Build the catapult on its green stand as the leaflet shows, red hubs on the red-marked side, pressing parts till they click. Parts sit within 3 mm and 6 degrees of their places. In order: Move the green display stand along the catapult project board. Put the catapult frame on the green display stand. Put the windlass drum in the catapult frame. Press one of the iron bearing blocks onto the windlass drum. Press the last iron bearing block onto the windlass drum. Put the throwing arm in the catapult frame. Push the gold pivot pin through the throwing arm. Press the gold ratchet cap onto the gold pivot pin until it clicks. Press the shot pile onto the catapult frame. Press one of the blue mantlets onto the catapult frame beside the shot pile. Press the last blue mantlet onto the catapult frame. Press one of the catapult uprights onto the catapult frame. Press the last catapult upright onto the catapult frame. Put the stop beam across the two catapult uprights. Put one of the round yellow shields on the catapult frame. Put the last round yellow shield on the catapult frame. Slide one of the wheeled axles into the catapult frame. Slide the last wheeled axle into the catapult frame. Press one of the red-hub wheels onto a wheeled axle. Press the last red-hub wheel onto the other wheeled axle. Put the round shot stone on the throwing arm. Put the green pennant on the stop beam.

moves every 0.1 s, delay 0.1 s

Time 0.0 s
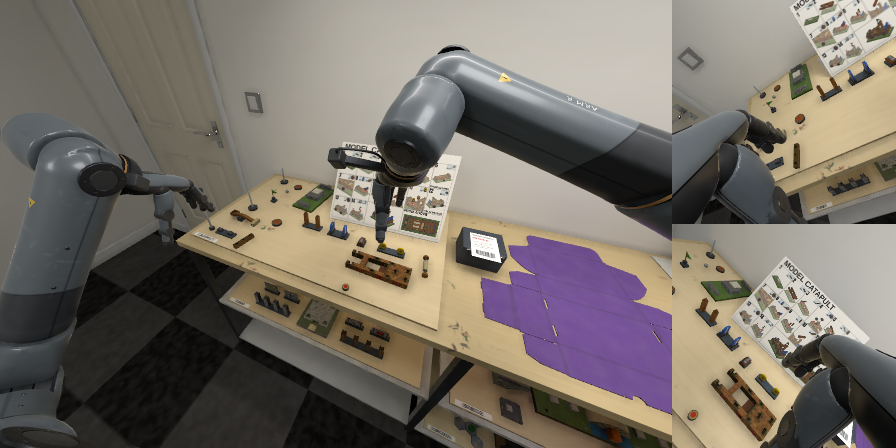C538 R519564343500600499519501598096t517487622i529606624m506607625r482607621e596533287 L416571349500600500481500402096t517513622i529394623m506393625r482393621e386592273 E511538

hold
R500498500 L500499500
R500495500e500495500 L500495500e500495500
R500490500e500490500 L500490500e500490500
R500486499e500485500 L500485499e500485499
R500482499e500481500 L500481499e500482499
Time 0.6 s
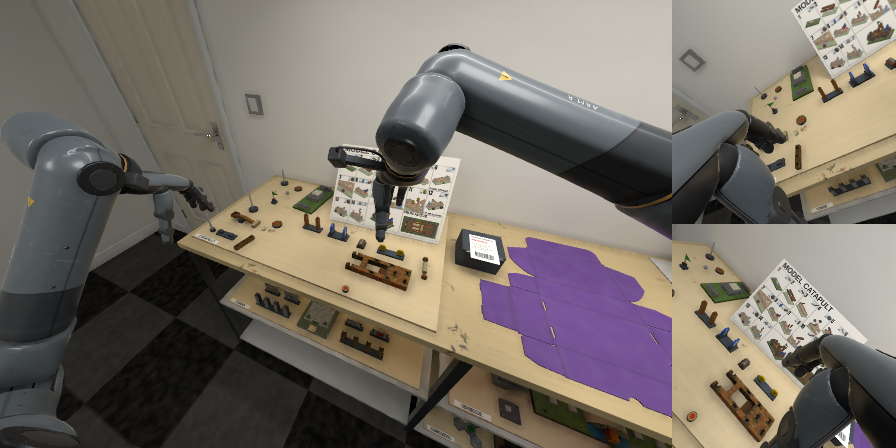C538 R519564343500600499519501598096t517487622i529606624m506607625r482607621e596534287 L416571349500600500481500402096t517513622i529394623m506393625r482393621e386593273 E511538

R500477499e500479500 L500477500e500478501
R500473500e499477500 L500474500e500476503
R500475500e499477500 L501475500e500477502
R500477500e500478500 L501477500e500478501
R500479500e500479500 L500479500e500479500
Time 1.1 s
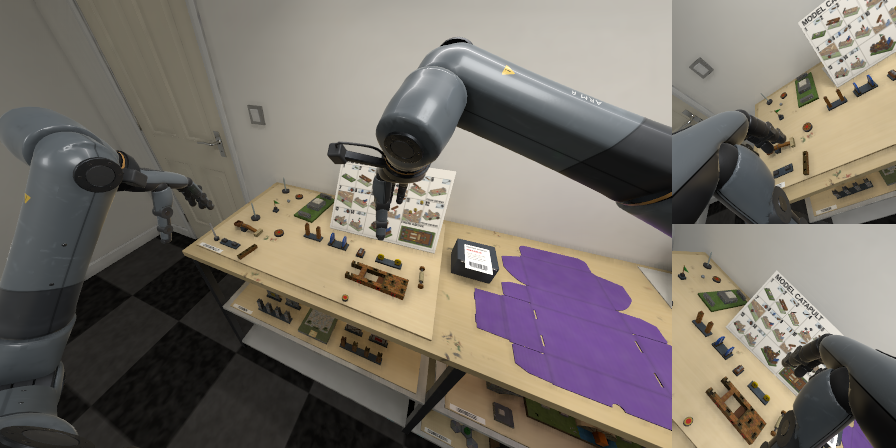C538 R519563343500600499519501598096t517487622i529606624m506607625r482607621e595534287 L416570349500600500481500402096t517513622i529394623m506393625r482393621e386592274 E511538

R500479500e500479500 L500479500e500479499
R500479500e500479500 L500479500e500479499
R500479500e500478500 L500479499e500479499
R500479500e500478500 L500478499e500479500
R501478500e500478500 L500478500e500478501
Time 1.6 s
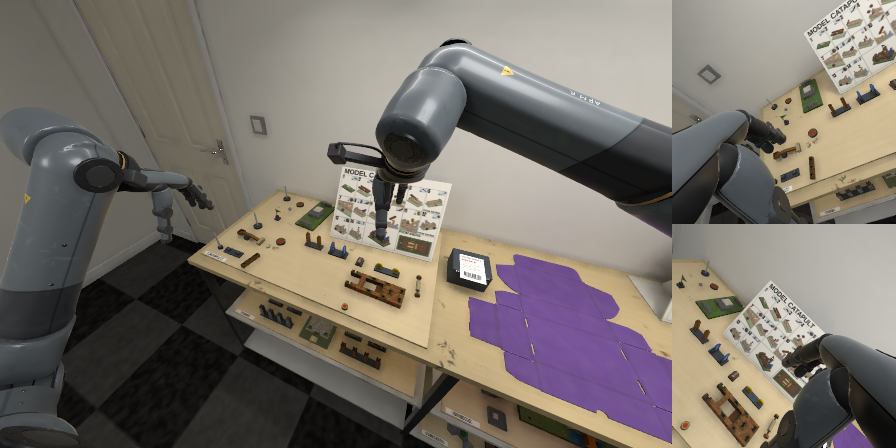C538 R518563343500600499519501598096t517487622i529606624m506607625r482607621e595534287 L416570349500600500481500402096t517513622i529394623m506393625r482393621e386592274 E511538

R501478500e500479500 L500478500e499478500
R500479500e500480500 L500480500e500479499
R500480499e500479500 L500480500e500480499
R500480499e500479500 L500479500e500480500
R500479500e500480500 L500479500e500480500
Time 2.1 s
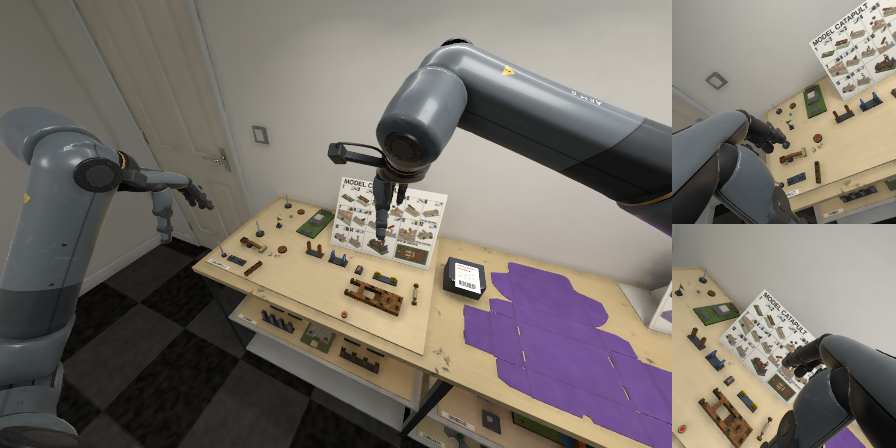C538 R519563343500600499519501598096t517487622i529606624m506607625r482607621e595534287 L416570349500600500481500402096t517513622i529394623m506393625r482393621e386592274 E511538

R500478500e500479500 L500479500e500479500
R500479500e500479500 L501479500e500479500
R500480500e500479500 L501479499e500479500
R500480500e500480500 L500479499e500480500
R500480500e500480500 L500480500e500480500
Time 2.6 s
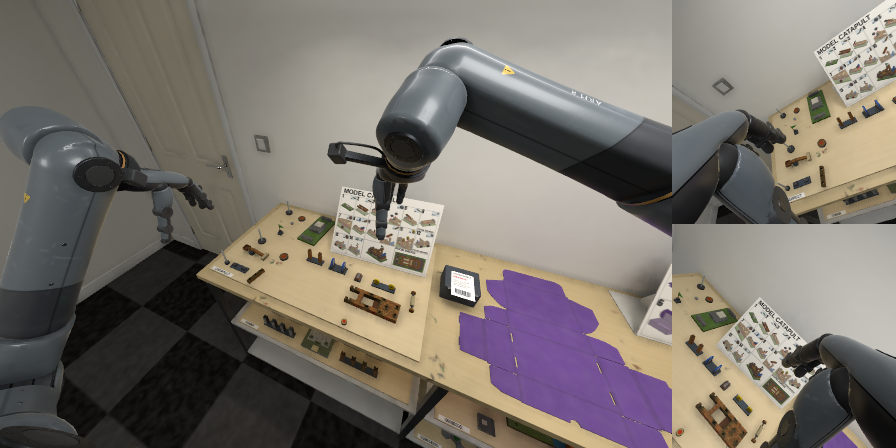C538 R519563343500600499519501598096t517487622i529606624m506607625r482607621e595534287 L416569349500600500481500402096t517513622i529394623m506393625r482393621e386592274 E511538

R500481500e500480500 L500481500e500481499
R500483500e501481500 L500484500e500482497
R500487499e501485500 L500488500e501486496
R500493499e501491500 L500493500e501492498
L500497500
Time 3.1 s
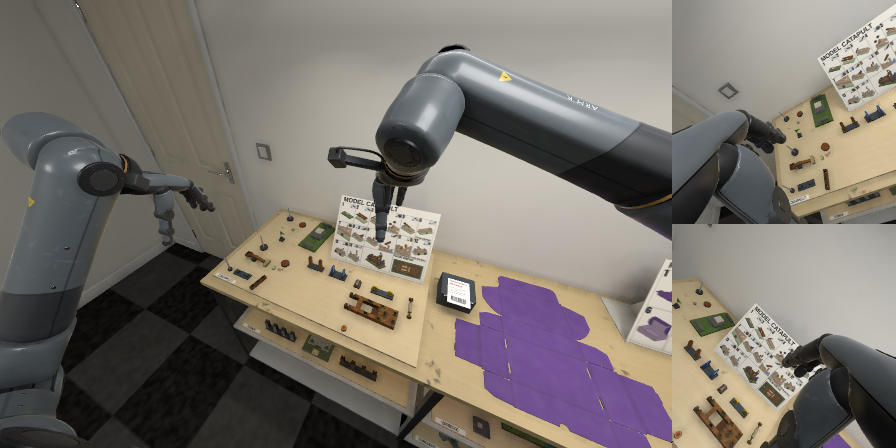C538 R519564343500600499519501598096t517487622i529606623m506607625r482607621e596534287 L416571349500600501481501402096t517513622i529394623m506393625r482393621e386593273 E511538

hold
hold
hold
hold
hold
R499501498499500501500
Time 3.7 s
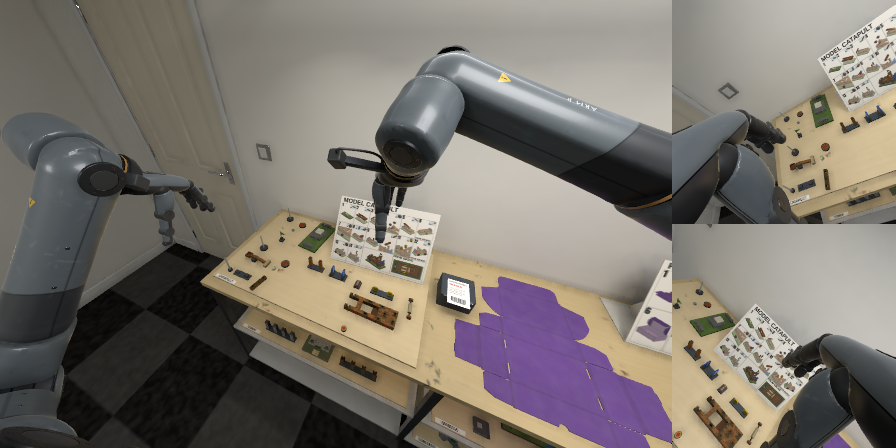C538 R519564343500600499519501598096t517487622i529606624m506607625r482607621e596533287 L416571349500600500481500402096t517513622i529394623m506393625r482393621e386592273 E511538

R496504496498499504500
R491508493496499507500
R487511489493499510500
R483512484490499514500
R479513480488500517500e505516499
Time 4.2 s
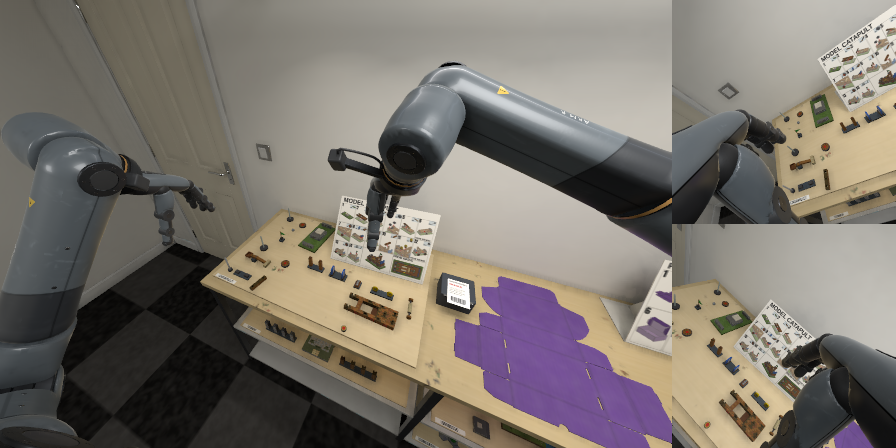C538 R513568338487599491517511598096t517487622i529606623m506607625r482607621e596537287 L416571349500600500481500402096t517513622i529394623m506393625r482393621e386592273 E511538

R475512476486500520500e506518498
R473509472483501523500e506525498
R472504469480502527500e507530496
R472498467477504530500e508531493
R473490467473505532500e508533491
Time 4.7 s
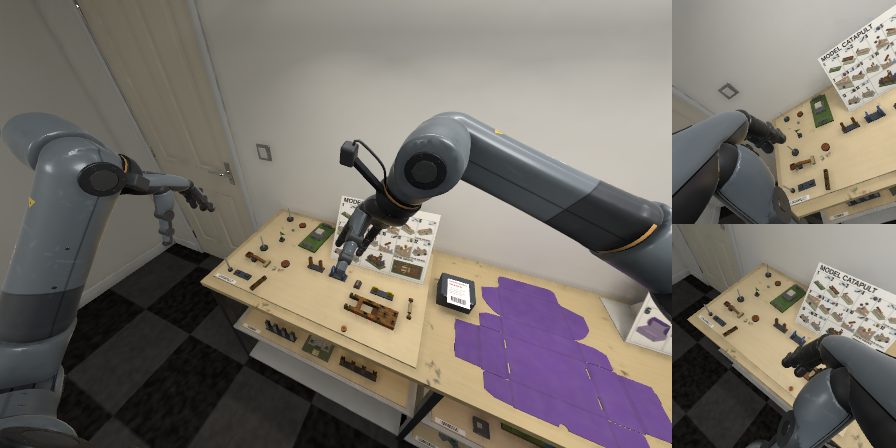C538 R498572323448577463507547588096t517487622i529606623m506607625r482607621e599549286 L416571349500600500481500402096t517513622i529394623m506393625r482393621e386592273 E511538

R476481469469507533500e506536490
R481471474466509535500e507539486
R489462481462511536500e507541482
R499456490457512536500e506542478
R511454502454513537500e505542474
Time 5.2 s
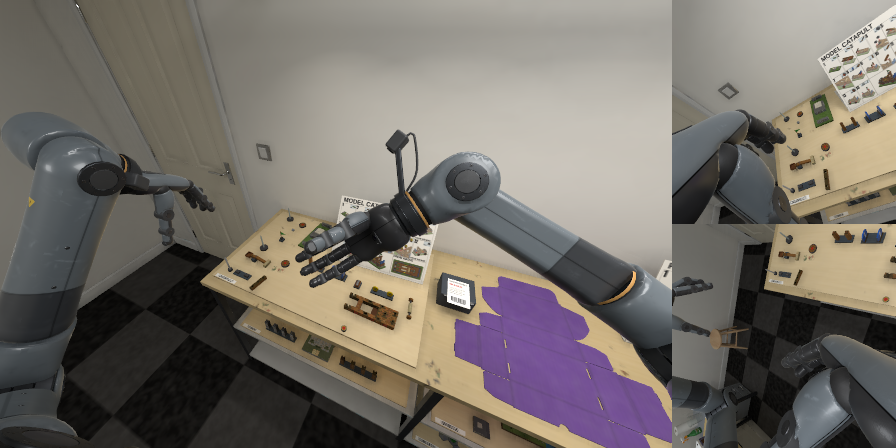C538 R486554308413500451475586545096t517487622i529606623m506607625r482607621e603568279 L416571349500600500481500402096t517513622i529394623m506393625r482393621e386592273 E511538

R524456515450513537500e505542469
R536462527447513537500e502541466
R548472538444512537500e500540462
R559487546442510537500e499538458
R568506550441508537500e497535454
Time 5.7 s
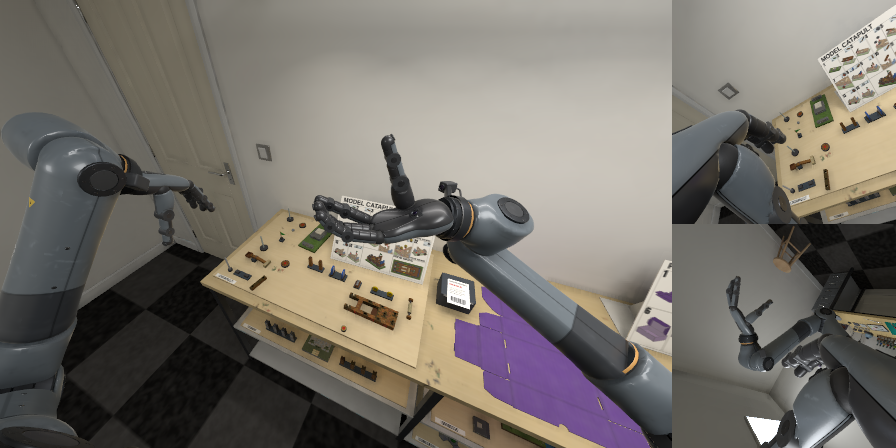C538 R505532324437424516423559477096t517487622i529606623m506607625r482607621e606589262 L416571349500600500481500402096t517513622i529394623m506393625r482393621e386592273 E511538

R573526550441507538500e495532451
R574545545441506539500e493528449
R573563537442505540500e491524447
R569577526443505541500e489520446
R563586512445505541500e486516445
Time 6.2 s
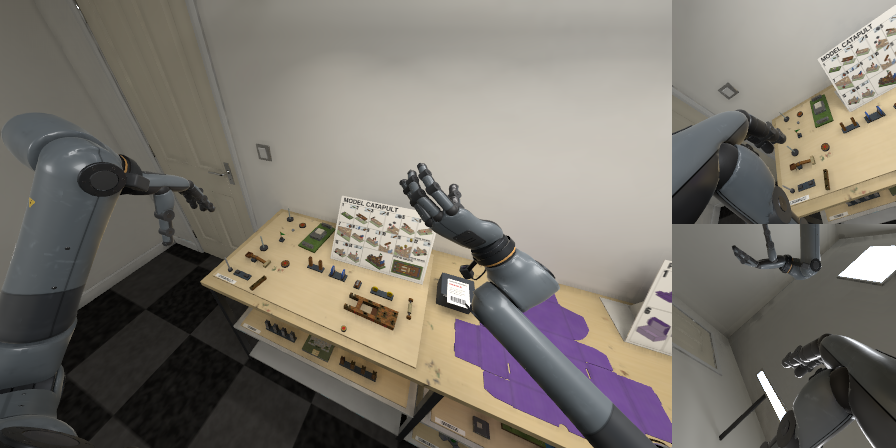C538 R546556351489466593412459475096t517487622i529606623m506607625r482607621e604604236 L416571349500600500481500402096t517513622i529394623m506393625r482393621e386592273 E511538

R557591498447506540500e484512446
R552591484450507538500
R546588471453509536500
R541581460455510532500e476503452
R535571454460510526500e478499457
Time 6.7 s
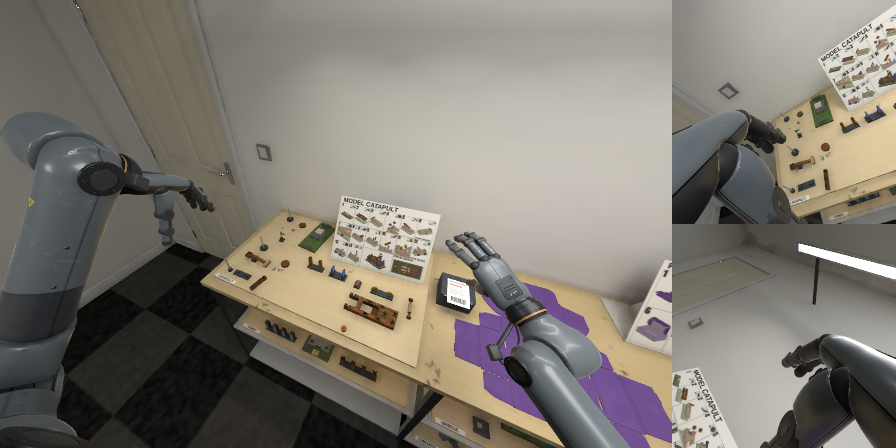C538 R575607344493554584463421548096t517487622i529606623m506607625r482607621e597608208 L416571349500600500481500402096t517513622i529394623m506393625r482393621e386592273 E511538

R531559452465510519500e479498465
R529549452469509512500e480499472
R527541454473507506500e482499478
R527534457476505500500e485499483
R527529460479504497500e487500488
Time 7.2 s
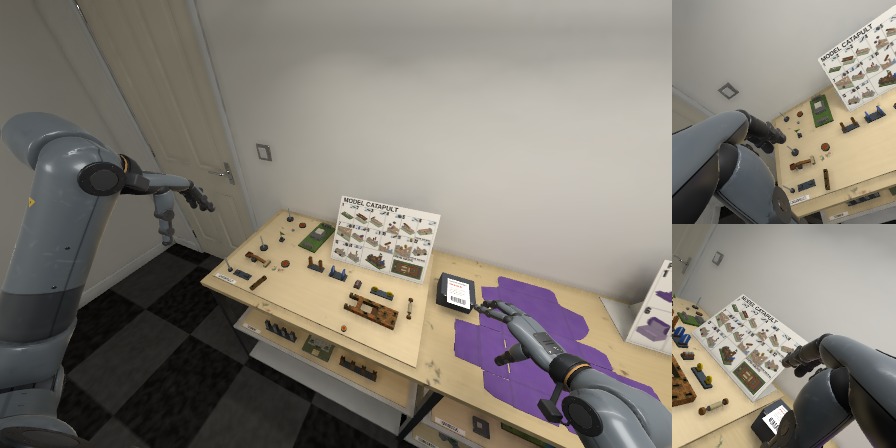C538 R591636317484590542492457590096t517487622i529606623m506607625r482607621e587607189 L416571349500600500481500402096t517513622i529394623m506393625r482393621e386592273 E511538

R526524463481503495500e489501491
R524520466483502493500e491501494
R522516469485501493500e492501496
R519513473487500494500e494501498
R516510477489500495500e496501498
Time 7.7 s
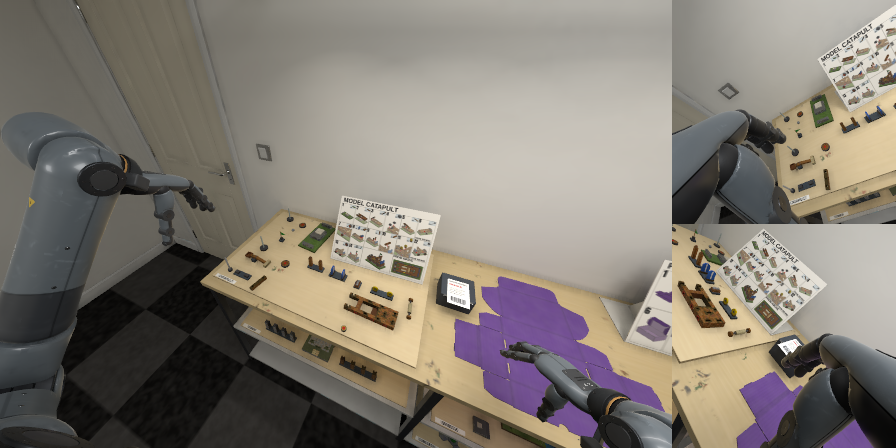C538 R604648297495599512493488599096t517487622i529606623m506607625r482607621e581607184 L416571349500600500481500402096t517513622i529394623m506393625r482393621e386592273 E511538

R512507482492500496500e496501499
R508505487494500498500e497501499
R505503492496500499500e499501500
R502501497498500499500
hold
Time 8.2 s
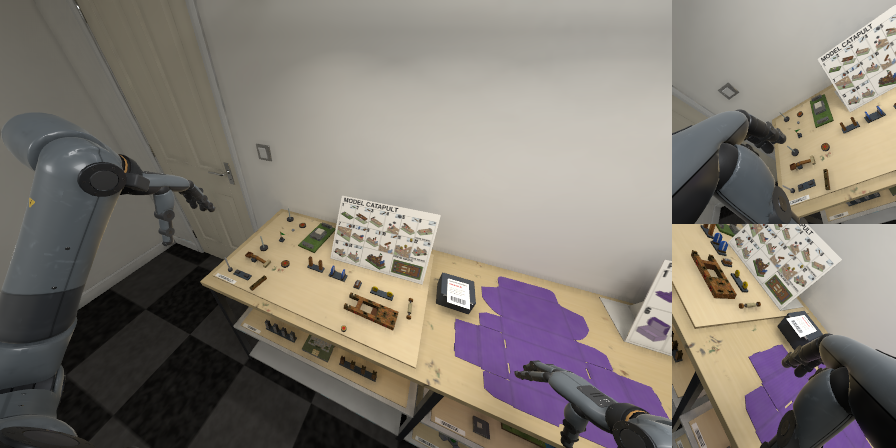C538 R609651289500600500493500600096t517487622i529606623m506607625r482607621e579608183 L416571349500600500481500402096t517513622i529394623m506393625r482393621e386592273 E511538

R500499500
hold
R500500500
B500500502
B501500507
B502500514
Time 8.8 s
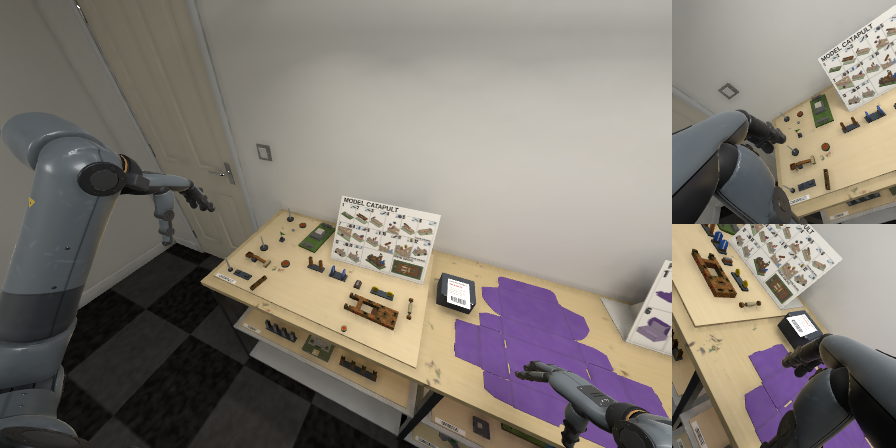C538 R609651289500600500493500600096t517487622i529606623m506607625r482607621e579608183 L416571349500600500481500402096t517513622i529394623m506393625r482393621e386592273 E511538

B503500521
L499500500 B504500526
R499500501 B505500531
L499501500 B506500537
B507500542
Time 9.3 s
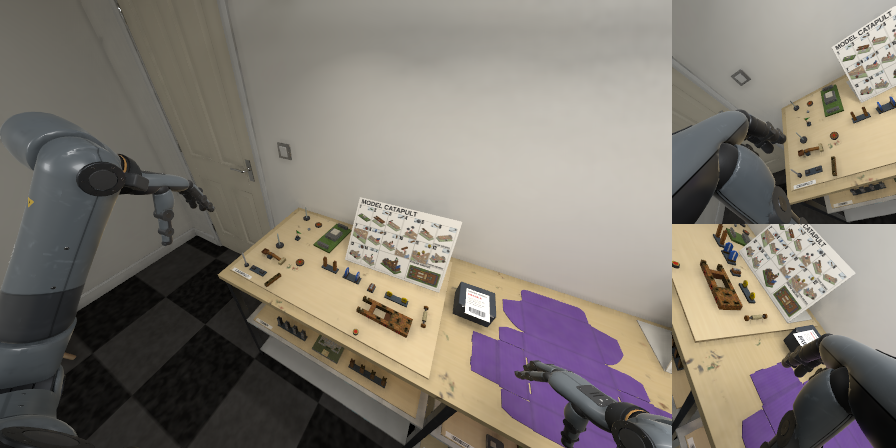C538 R609651289500600500493500600096t517487622i529606623m506607625r482607621e579608182 L416571349500600500481500402096t517513622i529394623m506393625r482393621e387592274 E511538

B508500547
L499500500 B508500551
B509500556
B510501561
B510501565
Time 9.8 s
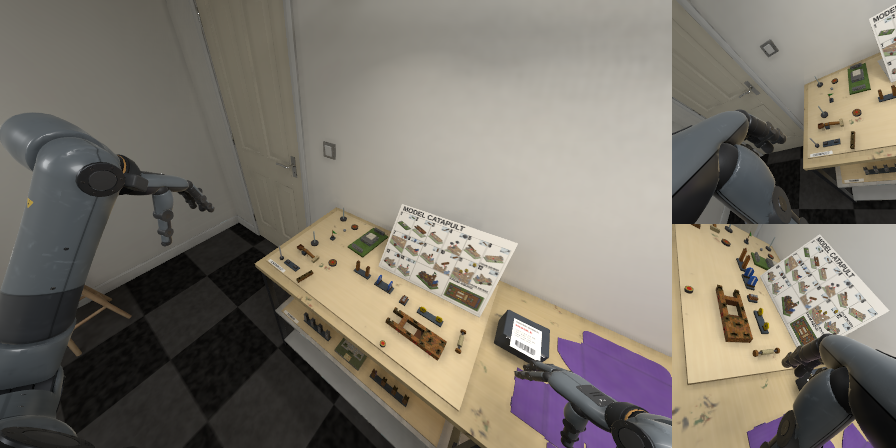C538 R609651289500600500493500600096t517487622i529606623m506607625r482607621e578608181 L415571349500600500481500402096t517513622i529394623m506393625r482393621e387592275 E511538

R499500501 B510501569
B511501572
B512501575
L499500499 B513501577
B513501580
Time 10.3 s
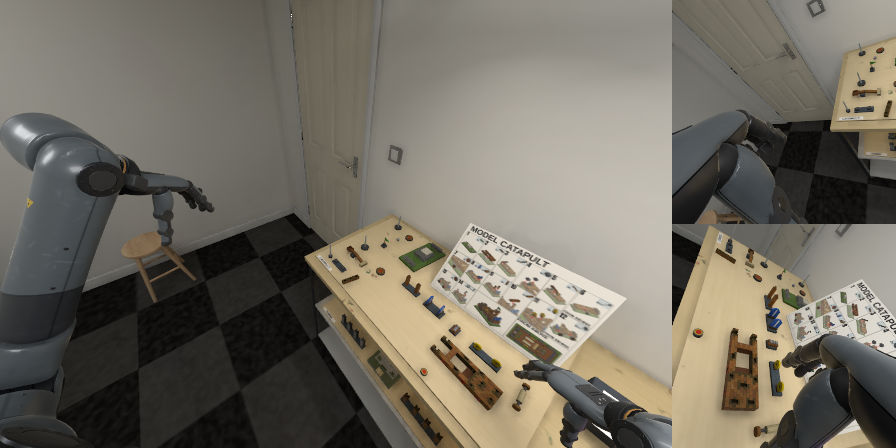C538 R609651289500600500493500600096t517487622i529606623m506607625r482607621e578608181 L415571349500600500481500402096t517513622i529394623m506393625r482393621e388592275 E511538

B513501582
B513501584
B514501585
R500499500 B514501585
B513501585
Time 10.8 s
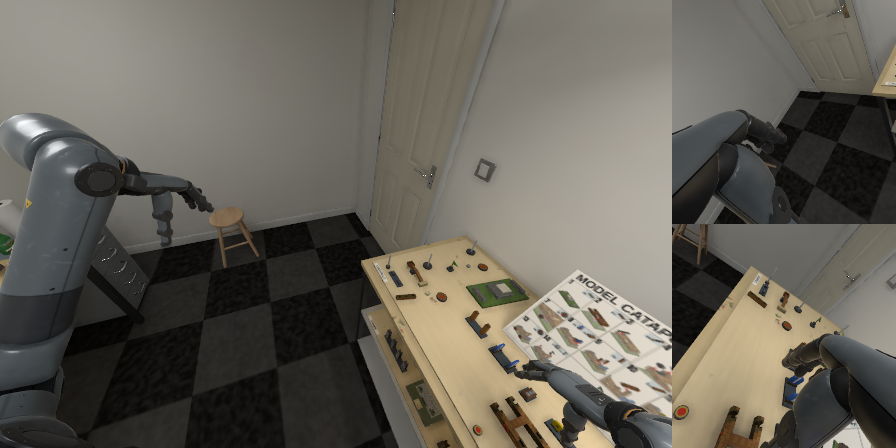C538 R609651289500600500493500600096t517487622i529606623m506607625r482607621e578608180 L415571349500600500481500402096t517513622i529394623m506393625r482393621e388592275 E511538

B513501585
B513501585
B513501584
B513501582
B513501580
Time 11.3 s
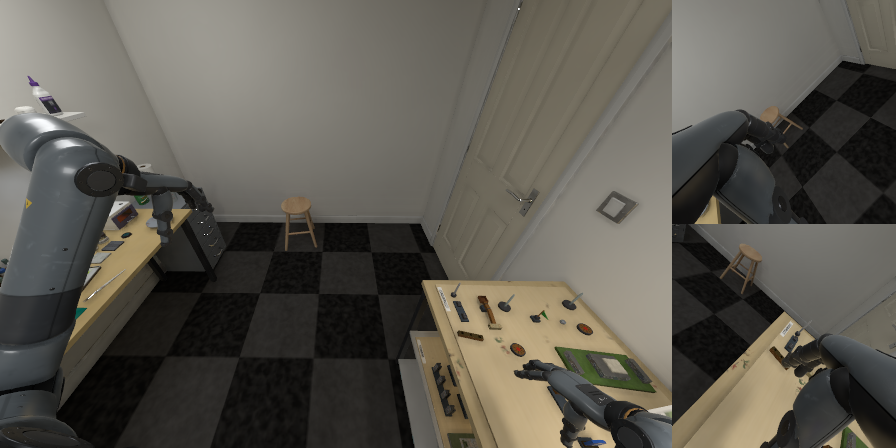C538 R609651289500600500493500600096t517487622i529606623m506607625r482607621e578608180 L415571349500600500481500402096t517513622i529394623m506393625r482393621e388592275 E511538

B513501577
B512501575
B511501572
B511501568
B511501564
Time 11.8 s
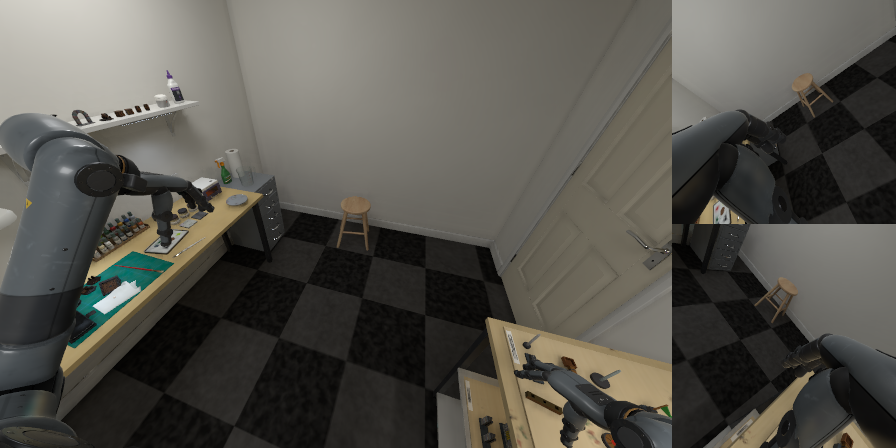C538 R609651289500600500493500600096t517487622i529606623m506607625r482607621e578608181 L415571348500600500481500402096t517513622i529394623m506393625r482393621e387592274 E511538

R500500499 B510501560
L501500501 B508501555
B508501550
B508501546
B507501541
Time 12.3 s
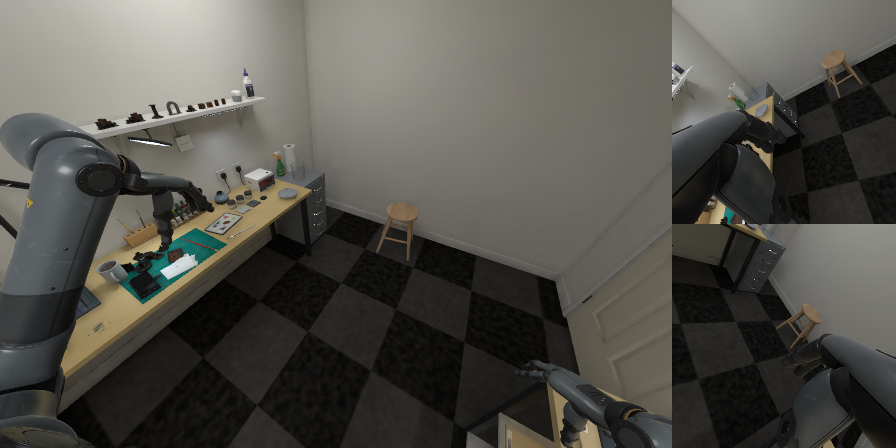C538 R609651289500600500493500600096t517487622i529606623m506607625r482607621e579608182 L415571349500600500481500402096t517513622i529394623m506393625r482393621e387592274 E511538

B505501535
L501500500 B504501530
R501500499 B504501525
B503501519
R501500499 B502501512
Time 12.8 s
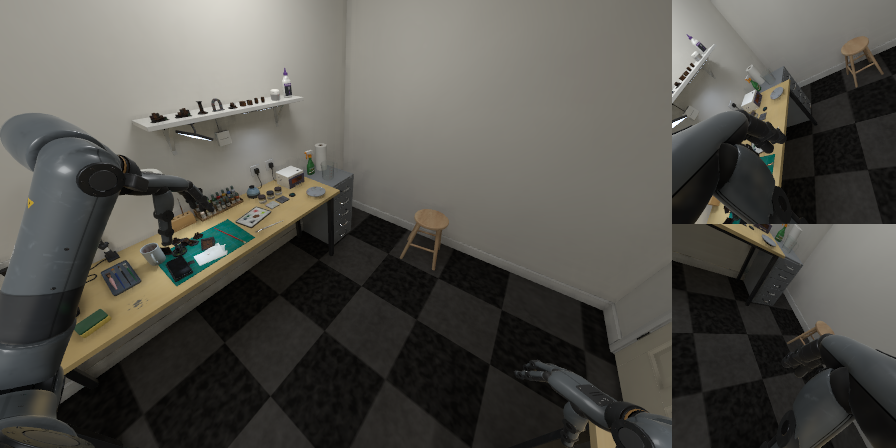C538 R609651289500600500493500600096t517487622i529606623m506607625r482607621e579608183 L415571349500600500481500402096t517513622i529394623m506393625r482393621e387592273 E511538

L501499501 B501501507
B501501501
L501500500 B501501495
B503501489
B505501481
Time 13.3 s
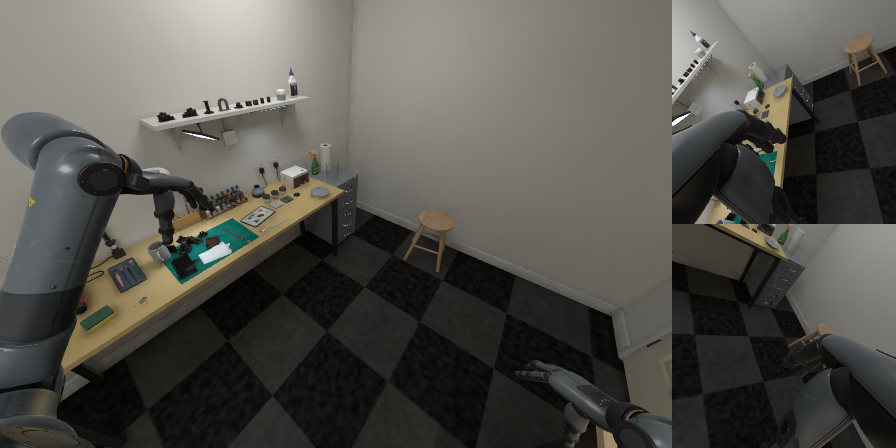C538 R609651289500600500493500600096t517487622i529606623m506607625r482607621e580608184 L416571349500600500481500402096t517513622i529394623m506393625r482393621e386592273 E511538

B507500474
R501501500 B509500467
L502500501 B511500463
B513500457
B514500451
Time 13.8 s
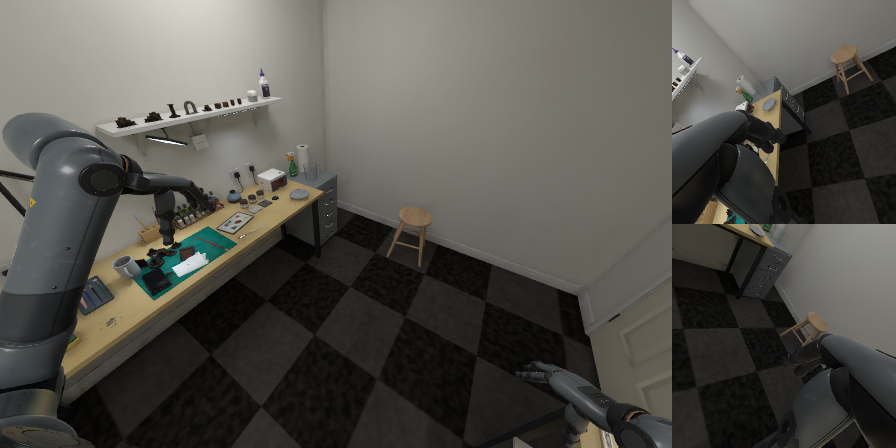C538 R610651288500600500493500600096t517487622i529606623m506607625r482607621e580607184 L416571349500600500481500402096t517513622i529394623m506393625r482393621e385592271 E511538

R500500500500501500500 B516500445
B517500440
R501500500 L501500501 B519499434
B520499428
B521499425
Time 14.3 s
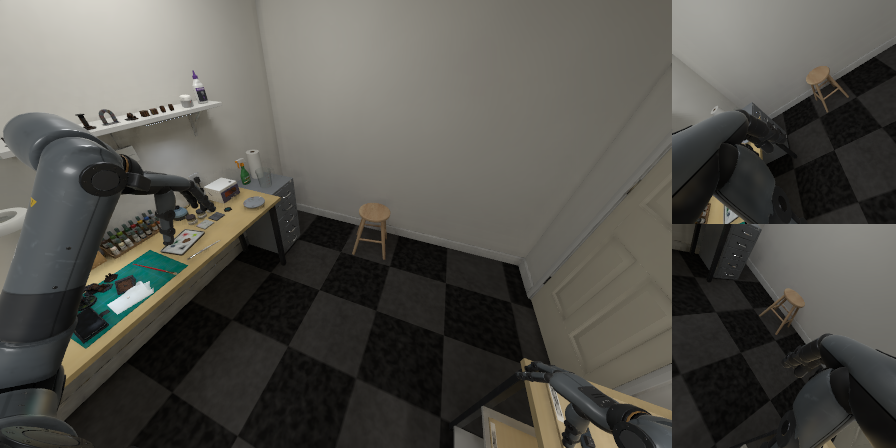C538 R610651288500600500493500600096t517487622i529606623m506607625r482607621e580608184 L416571349500600501481500402096t517513622i529394623m506393625r482393621e385592269 E511538

B522498421
B524498418
L501500500 B524498415
B525498414
B526497411
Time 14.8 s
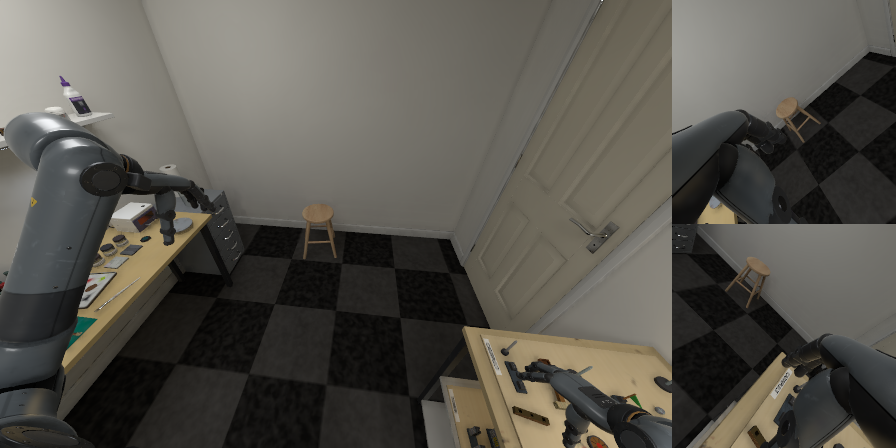C538 R610651288500600500493500600096t517487622i529606623m506607625r482607621e580608184 L416571349500600500481500402096t517513622i529394623m506393625r482393621e385592268 E511538

R501500499 L501499500 B526497410
B526497410
B526497412
B526497412
B526497413
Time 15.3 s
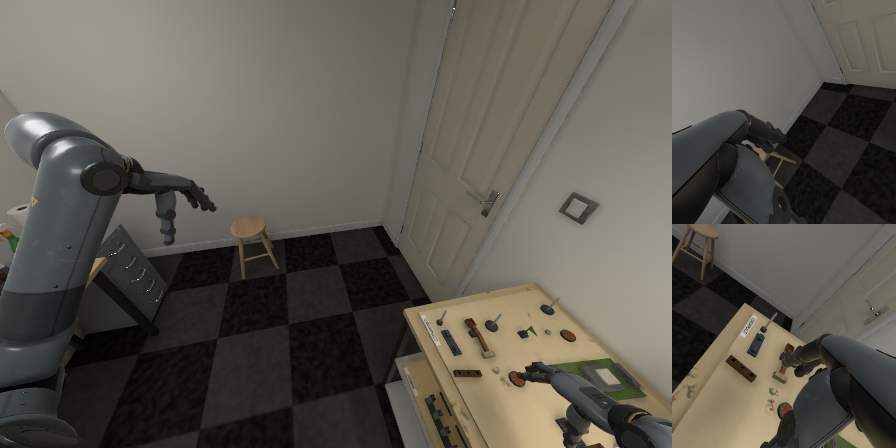C538 R610651288500600500493500600096t517487622i529606623m506607625r482607621e580607184 L416571349500600500481500402096t517513622i529394623m506393625r482393621e384592268 E511538

B526497415
B525497417
B525497420
B524497423
R500500500 B523497427
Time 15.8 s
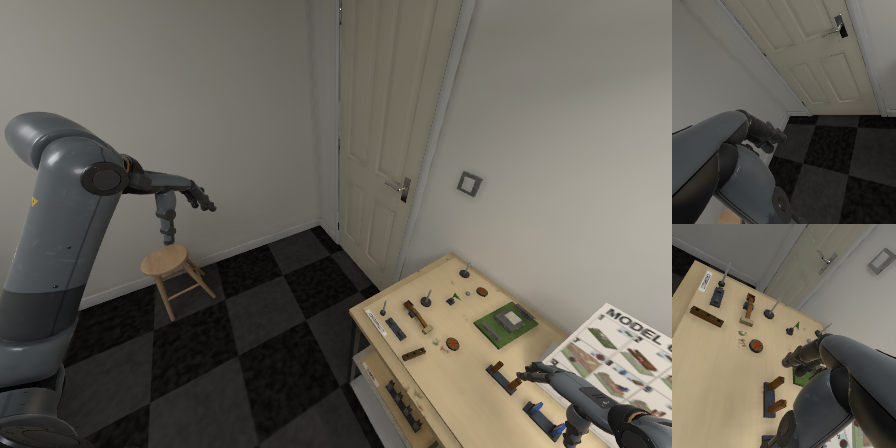C538 R610651288500600500493500600096t517487622i529606623m506607625r482607621e580607184 L416571349500600500481500402096t517513622i529394623m506393625r482393621e385592268 E511538

B522497430
B521498434
B520498438
B518498441
B517498445
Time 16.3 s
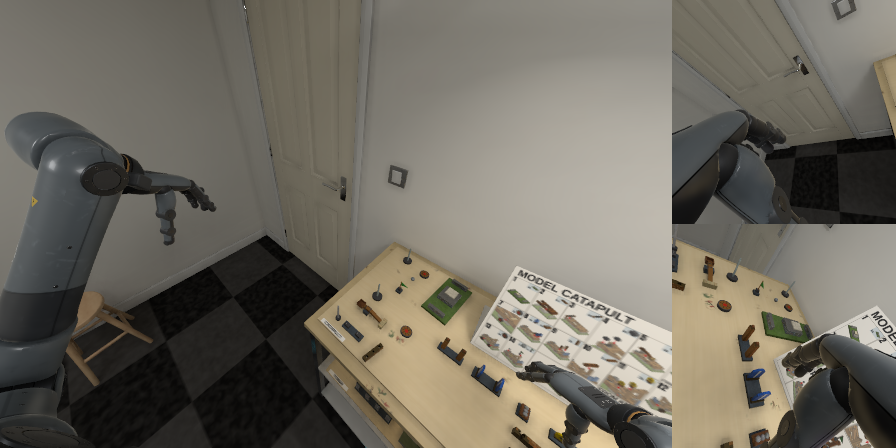C538 R610651288500600500493500600096t517487622i529606623m506607625r482607621e580607184 L416571349500600500481500402096t517513622i529394623m506393625r482393621e385592269 E511538

L500500498 B516498450
B514498455
R499500500 L499500499 B512498460
B510498466
B509498471
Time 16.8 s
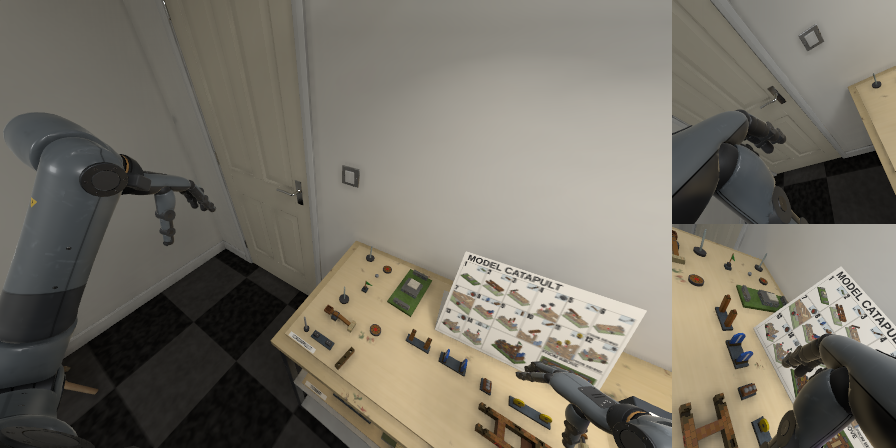C538 R609651288500600500493500600096t517487622i529606623m506607625r482607621e579608183 L416571349500600500481500402096t517513622i529394623m506393625r482393621e385592271 E511538

B507498476
B505499482
R500500501500499500500 L499499499 B503499488
hold
B500499496
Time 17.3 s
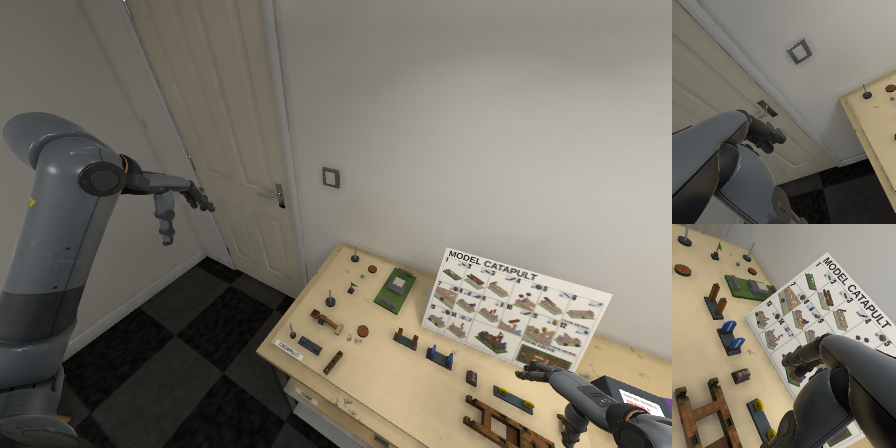C538 R609651289500600500493500600096t517487622i529606623m506607625r482607621e579608183 L416571349500600500481500402096t517513622i529394623m506393625r482393621e386592272 E511538

L499500499 B500499496
B501499495
R500500500 B502499494
B502499493
B502499492
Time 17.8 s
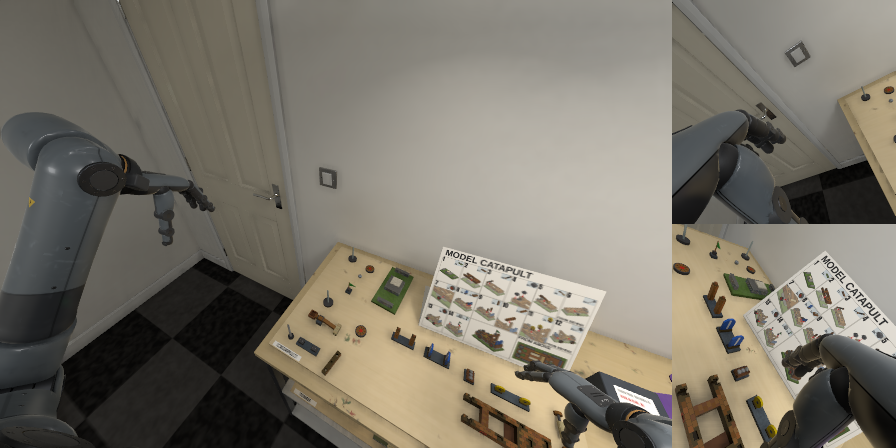C538 R609651289500600500493500600096t517487622i529606623m506607625r482607621e579608184 L416571349500600501481501402096t517513622i529394623m506393625r482393621e386592273 E511538

B503499491
B503499490
B503499490
B504499488
B504499486
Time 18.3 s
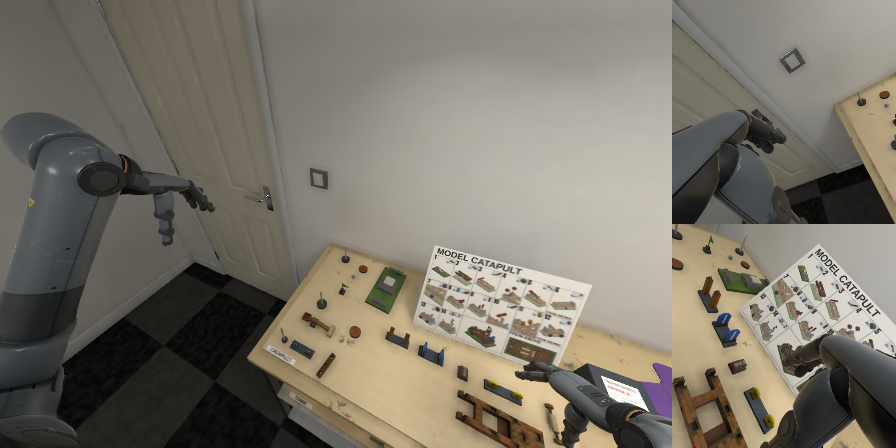C538 R609651289500600500493500600096t517487622i529606623m506607625r482607621e580608184 L416571349500600500481500402096t517513622i529394623m506393625r482393621e386592272 E511538

B504499486
B504499486
B505498485
B505498484
B505498484
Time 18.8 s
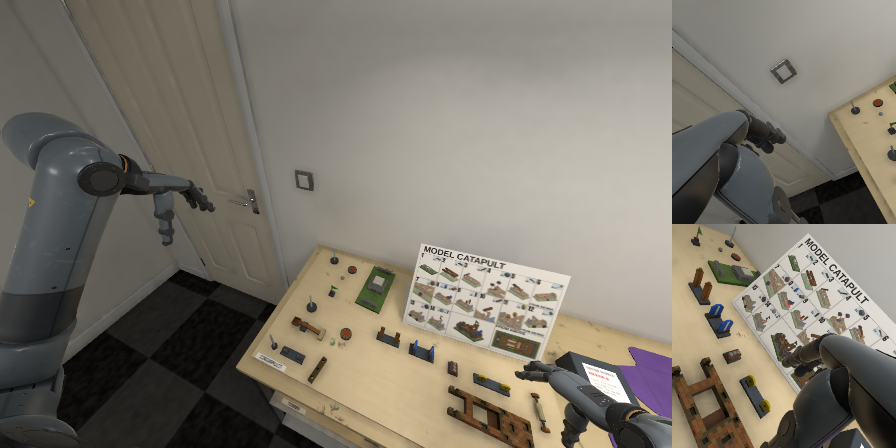C538 R609651289500600500493500600096t517487622i529606623m506607625r482607621e580608184 L416571349500600501481500402096t517513622i529394623m506393625r482393621e386592272 E511538

B505498484
B505498484
B505498483
B505498483
B505498483
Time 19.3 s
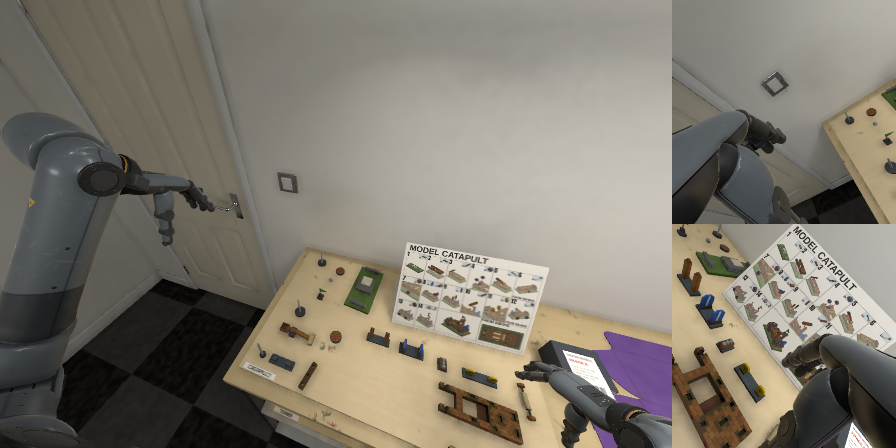C538 R609651289500600500493500600096t517487622i529606623m506607625r482607621e580608184 L416571349500600500481500402096t517513622i529394623m506393625r482393621e386592272 E511538

B504498484
B504498484
B504498484
B504498484
B504498486
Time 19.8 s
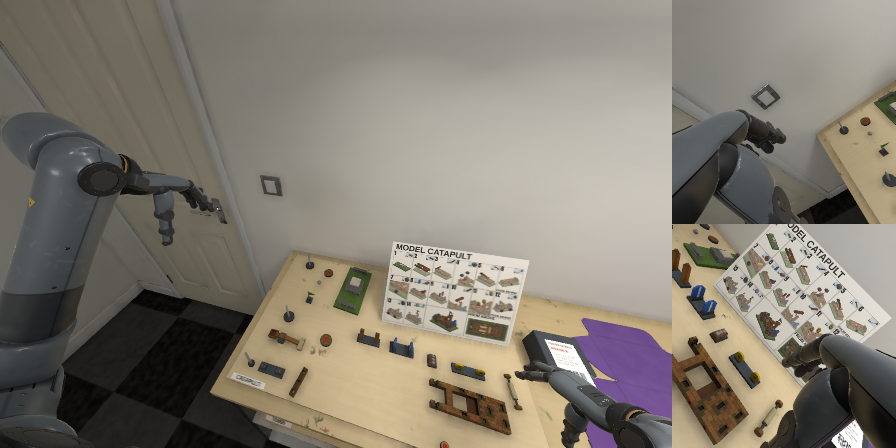C538 R609651289500600500493500600096t517487622i529606623m506607625r482607621e579608184 L416571349500600500481500402096t517513622i529394623m506393625r482393621e386592272 E511538

B504498487
B503498489
B503498489
B503498490
B502498491
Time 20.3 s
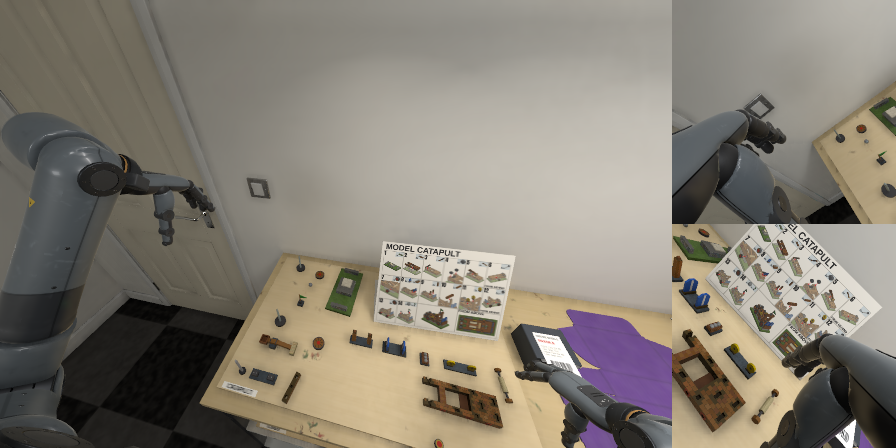C538 R609651289500600500493500600096t517487622i529606623m506607625r482607621e580608184 L416571349500600500481500402096t517513622i529394623m506393625r482393621e386592272 E511538

B502498493
B502498494
B501498496
B500498498
hold
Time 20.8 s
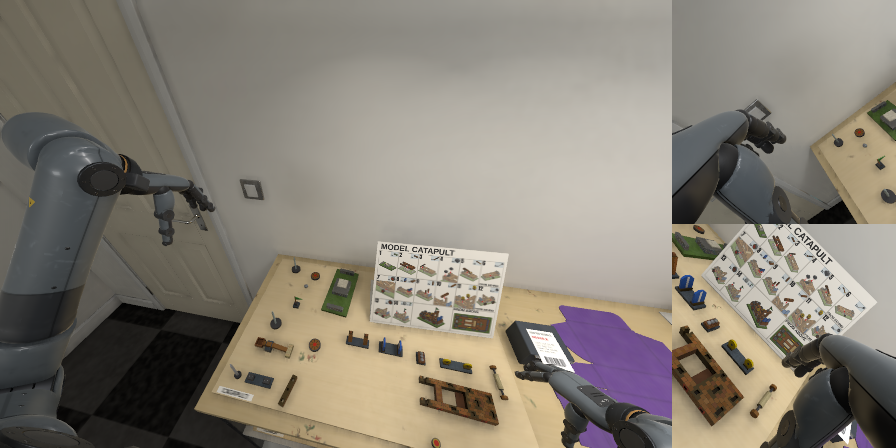C538 R609651289500600500493500600096t517487622i529606623m506607625r482607621e579608183 L416571349500600500481500402096t517513622i529394623m506393625r482393621e386592273 E511538

hold
hold
hold
B500500500
hold
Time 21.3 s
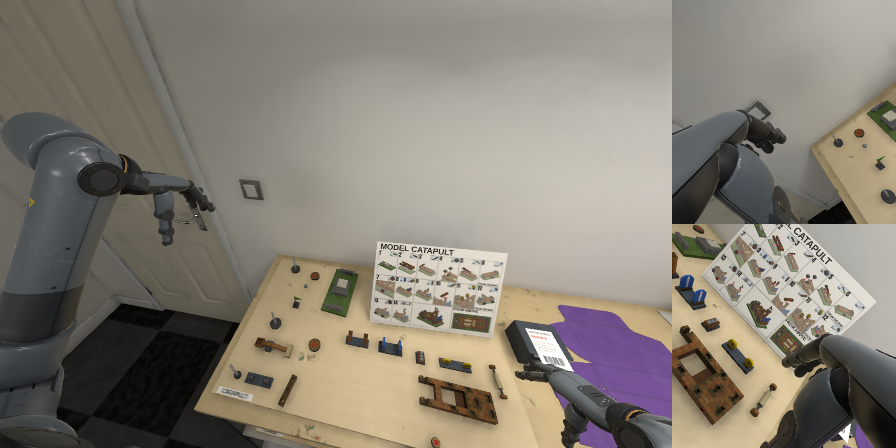C538 R609651289500600500493500600096t517487622i529606623m506607625r482607621e579608183 L416571349500600500481500402096t517513622i529394623m506393625r482393621e386592273 E511538

hold
hold
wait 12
E494510
E479533
E463557
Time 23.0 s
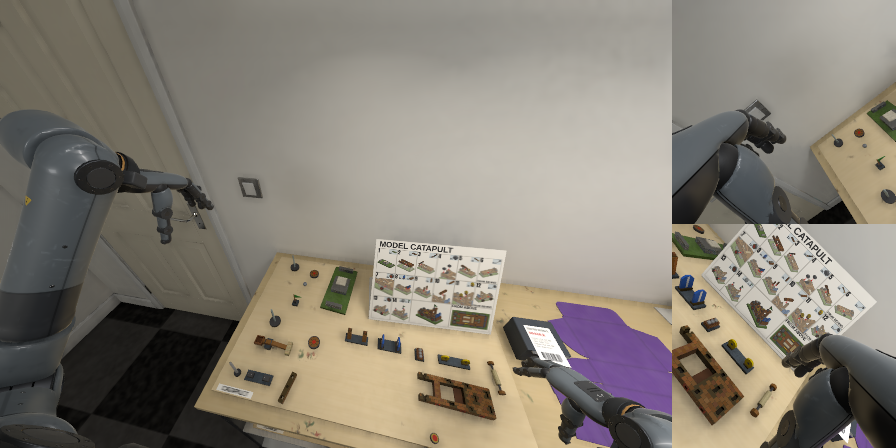C539 R609651290500600500491500600096t517487622i529606623m506607625r482607621e580607185 L414571348500600500482500402096t517513622i529394623m506393625r482393621e386592272 E511539

E456569
E463557
hold
hold
hold
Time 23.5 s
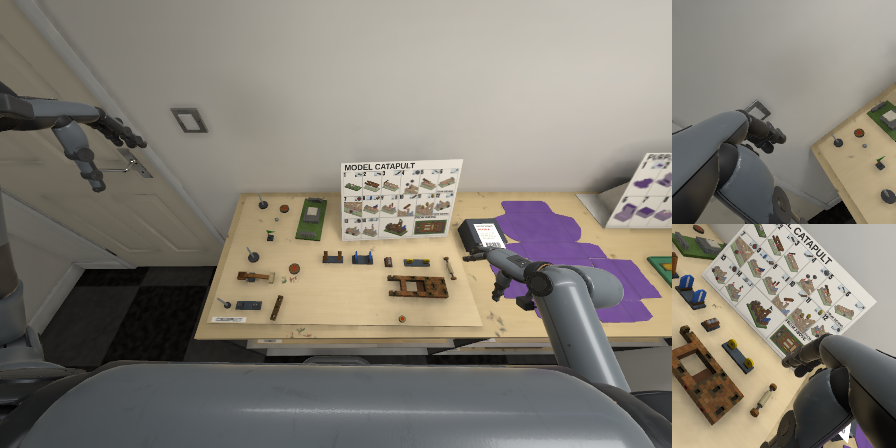C555 R596646314500600500473500596096t517487622i529606623m506607625r482607621e587603205 L394566335500600500501500400096t517513622i529394623m506393625r482393621e380587255 E500555

hold
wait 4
Lr501508501
Lr503537497
Lr505562472
Lr504554453
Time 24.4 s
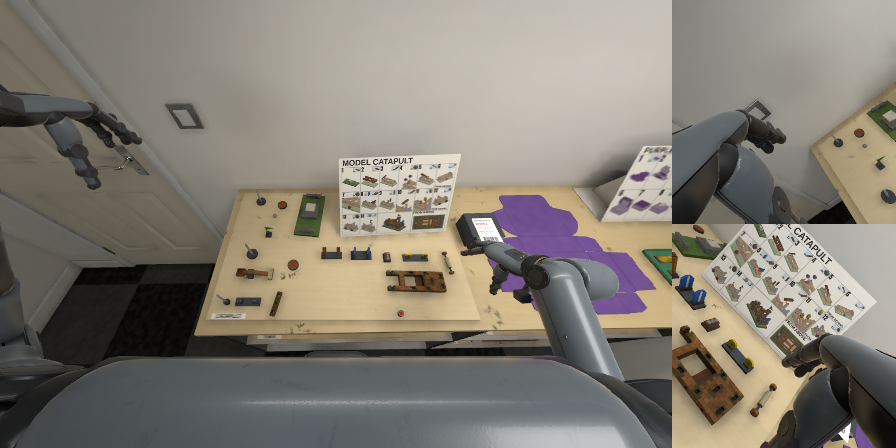C556 R595646314500600500473500596096t517487622i529606623m506607625r482607621e587602205 L394566335500600500501500400096t517513622i529394623m506393625r484419621e380587254 E500556

Lr501527452
hold
Lr500500491
Lr500500497
L503504502t500499500i500501500e498499496
